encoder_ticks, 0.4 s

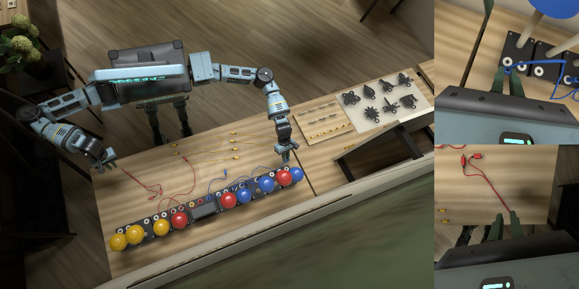R joints 149 70 -114 128 96 -80 40, 420 -302 1002, 18 6 -98, 30 -95 -1, 16. L joints 91 81 -75 81 77 -42 17, 569 632 893, 61 13 -78, 19 -98 -1, 13. Torso joints 409. Base. Camera 848 85 2208, -33 13 -94, 24 97 5
3742,2839,754,3508,3143,1135,2500,16,3089,2966,1192,2969,2922,1567,2237,13,409,0,0,2048

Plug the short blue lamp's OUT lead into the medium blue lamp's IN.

3742,2839,754,3508,3143,1135,2500,16,3062,2918,1196,2885,2977,1659,2128,0,409,0,0,2048
